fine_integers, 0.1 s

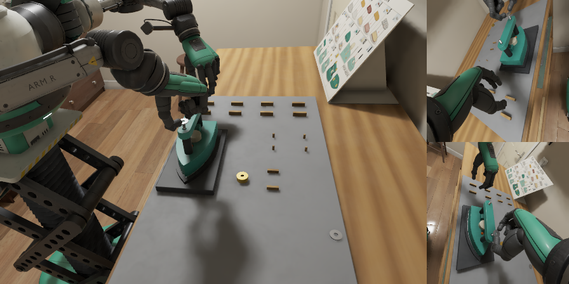R 451 -43 139, 3 5 -100, 48 87 5, 5, tips 18 32 107, 18 60 108, 6 44 68, -10 42 60, -22 40 54. L 425 198 92, 0 0 -100, -68 73 0, 37, tips 15 -21 125, 23 -73 125, 6 -73 125, -10 -40 66, -22 -39 59. Base. Camera 615 -492 442, -19 78 -60, 98 18 -9
45101,-4348,13873,7838,30245,820,535,1753,3175,10688,1801,6034,10821,637,4387,6769,-961,4178,5957,-2167,4040,5419,42485,19761,9164,11517,-29208,29,3719,1527,-2063,12467,2344,-7280,12529,584,-7282,12529,-1006,-4037,6595,-2165,-3947,5939,0,0,0

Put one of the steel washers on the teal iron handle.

45012,-4339,13635,7859,30317,657,134,1758,3384,10568,1918,5649,10706,636,4389,6783,-965,4192,5917,-2125,4064,5375,42484,19764,9163,11516,-29209,29,3717,1546,-2075,12468,2345,-7281,12527,581,-7308,12523,-1007,-4037,6602,-2156,-3956,5917,9,-7,1
